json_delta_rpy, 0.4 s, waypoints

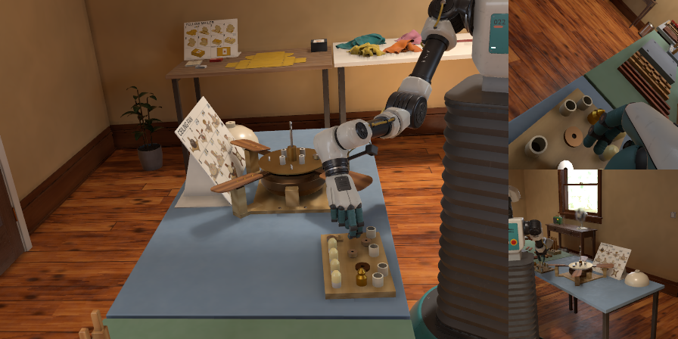R 619 -200 857, 0 0 -100, 70 71 0, 32, tips 15 23 124, 24 70 125, 6 70 126, -10 40 66, -21 39 60. Base. Camera 1669 372 1524, -71 -59 -38, -60 79 -9

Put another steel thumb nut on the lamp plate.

{"arm": {"position": {"x": -0.5, "y": 0.8, "z": -9.6}, "grip": 0.38, "thumb": {"thumb_x": 0.0, "thumb_y": -2.0, "thumb_z": 1.0}, "index": {"index_x": 0.0, "index_y": 2.0, "index_z": 0.0}, "middle": {"middle_x": 0.0, "middle_y": 2.0, "middle_z": 0.0}, "ring": {"ring_x": -0.1, "ring_y": 0.5, "ring_z": 0.1}, "little": {"little_x": 0.4, "little_y": 0.5, "little_z": -0.3}}}
